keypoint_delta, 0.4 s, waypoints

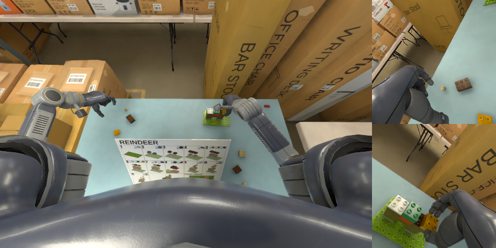R 212 621 358, -1 100 2, 4 -2 100, 32, tips 15 22 124, 23 69 125, 6 69 125, -10 43 56, -22 42 50. L -399 596 349, 0 100 0, -58 0 -82, 45, tips 15 -4 126, 15 -86 121, 6 -43 74, -10 -40 66, -22 -39 59. Base. Head 0 66. Camera 1508, 0 91 41, 100 0 0

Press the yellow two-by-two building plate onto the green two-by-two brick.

R504475501498498467505500524t500487500i501515500m500516500r500496507l501497508 L501525465499500516500500484t500491484i501510487m500500500r500500499l500500500 B500500500
